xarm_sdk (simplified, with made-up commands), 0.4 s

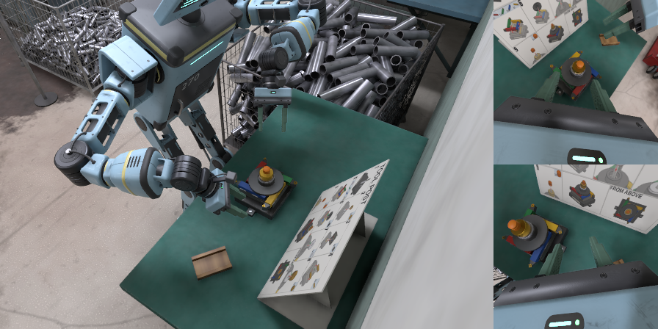R 564 -348 150, 49 42 -76, 66 -75 0, 52. L 500 -101 222, 41 -59 -70, -82 -57 0, 60. Base. Camera 922 -791 1003, -39 51 -76, 81 59 -1
right.set_servo_cartesian([564.4, -347.5, 150.3, -179.9, -40.3, 41.0])
right.set_gripper_position(400)
left.set_servo_cartesian([500.1, -101.2, 221.9, -179.8, -45.9, -55.6])
left.set_gripper_position(460)
base.move(0.0, 0.0, 0.0)

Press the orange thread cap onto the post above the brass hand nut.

right.set_servo_cartesian([564.5, -347.5, 150.4, -179.9, -40.2, 40.9])
left.set_servo_cartesian([495.7, -90.7, 228.7, -180.0, -45.8, -55.1])
base.move(0.1, -0.1, 0.0)
